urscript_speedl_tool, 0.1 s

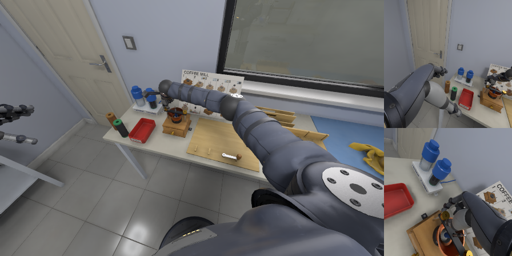R -156 513 614, 0 100 0, -26 0 96, 3, tips 4 35 124, 28 60 126, 7 45 70, -10 42 61, -21 41 56. L -470 271 251, 53 65 54, 50 28 -82, 96, tips 15 12 123, 21 -106 124, 4 -106 125, -13 -107 122, -28 -104 102. Base. Head -24 49. Camera 672, 0 75 66, 100 0 0

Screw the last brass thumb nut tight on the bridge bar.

speedl(in_tool([0.000, 0.000, 0.000, 0.00, 0.00, 0.00]), a=5) # right
rq_move(255) # right
set_thumb([0.000, 0.000, 0.000]) # right
set_index([0.000, 0.000, 0.000]) # right
set_middle([0.000, 0.000, 0.000]) # right
set_ring([0.000, 0.000, 0.000]) # right
set_little([0.000, 0.000, 0.000]) # right
speedl(in_tool([0.000, 0.000, 0.000, 0.00, 0.00, 0.00]), a=5) # left
rq_move(0) # left
set_thumb([0.000, 0.000, 0.000]) # left
set_index([0.000, 0.000, 0.000]) # left
set_middle([0.000, 0.000, 0.000]) # left
set_ring([0.000, 0.000, 0.000]) # left
set_little([0.000, 0.000, 0.000]) # left
set_base([0.000, 0.000, 0.00])
set_head([0.00, 0.00])
